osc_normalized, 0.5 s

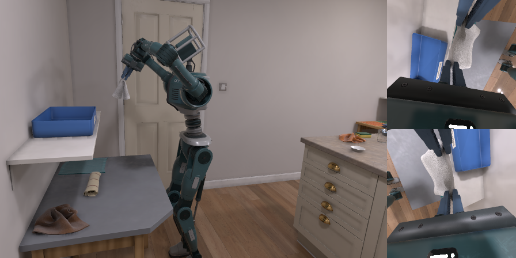R 417 -52 1334, 49 20 -84, 86 0 51, 8. L 421 42 1336, 49 -19 -85, -87 0 -50, 7. Base. Camera 547 1604 1426, -32 -92 -24, -95 32 4

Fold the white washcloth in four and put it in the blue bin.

[0.000, 0.000, 0.000, 0.000, 0.000, 0.000, 0.90, 0.000, 0.000, 0.000, 0.000, 0.000, 0.000, 0.90, 0.110, 0.439, -0.002]
